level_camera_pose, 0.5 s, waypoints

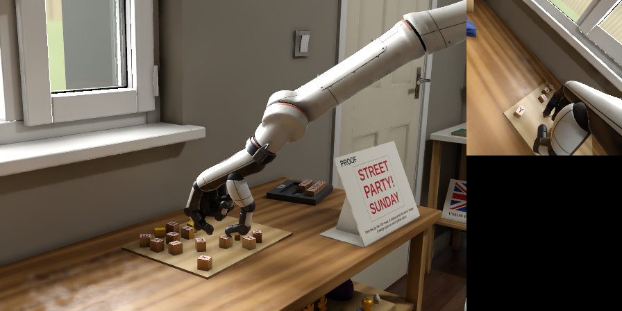R -23 412 1097, 1 100 1, -93 1 36, 12, tips 24 43 155, 24 91 157, 9 62 105, -14 57 94, -31 55 84. Base. Camera 1218, 0 21 98, 100 -1 0
R494603524501600501407501536012t500500500i500500500m500500500r500500500l500500500 B500500500

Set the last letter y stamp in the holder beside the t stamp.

R488607511501600501406501535012
